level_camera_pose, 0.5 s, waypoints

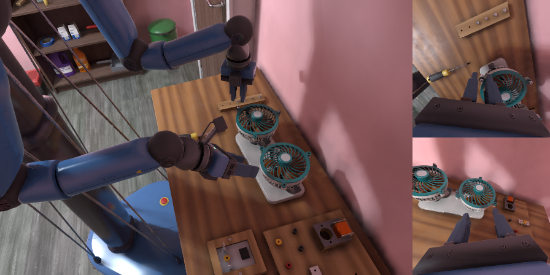R 50 584 389, 77 62 18, 48 -37 -80, 51. L 52 602 668, 0 100 0, 95 0 -33, 19. Base. Camera 768, -6 76 64, 100 8 0
R512646347577562518548463420051 L513651417500600500595500467019 B500500500

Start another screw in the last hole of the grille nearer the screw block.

R512646347576562518548463420051 L514661437500600500575500566019
